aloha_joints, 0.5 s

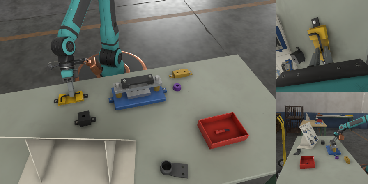R joints 39 -11 126 19 39 -132, 513 -311 23, 48 -13 -87, -86 13 -49, 15. Base. Camera 1307 -265 810, -63 23 -74, 37 93 -3
[0.684, -0.194, 2.207, 0.330, 0.675, -2.303, 0.14, 0.000, 0.000, 0.000]

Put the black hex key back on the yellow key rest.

[0.698, -0.252, 2.125, 0.291, 0.814, -2.258, 0.34, 0.000, 0.000, 0.000]
